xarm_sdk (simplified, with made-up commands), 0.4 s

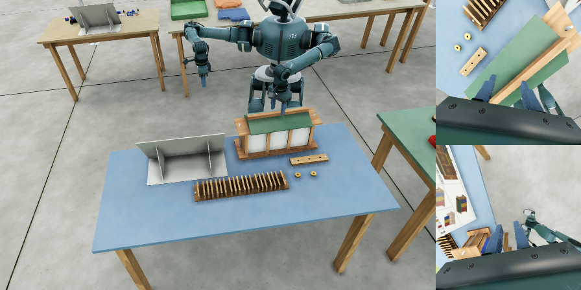R 429 -380 312, 0 0 -100, -93 -38 0, 24. L 558 34 282, 0 0 -100, -59 -81 0, 52. Base. Camera 1772 67 1203, -69 -20 -69, -23 97 -5
right.set_servo_cartesian([428.6, -380.0, 311.5, -179.7, 0.0, -67.7])
right.set_gripper_position(184)
left.set_servo_cartesian([558.3, 34.3, 281.7, 179.8, 0.2, -36.4])
left.set_gripper_position(399)
base.move(0.0, 0.0, 0.0)

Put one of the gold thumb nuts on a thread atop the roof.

right.set_servo_cartesian([430.0, -379.8, 311.0, -179.8, 0.0, -67.7])
left.set_servo_cartesian([559.6, 35.3, 281.3, 179.7, 0.2, -36.4])
base.move(67.4, -0.6, 7.1)
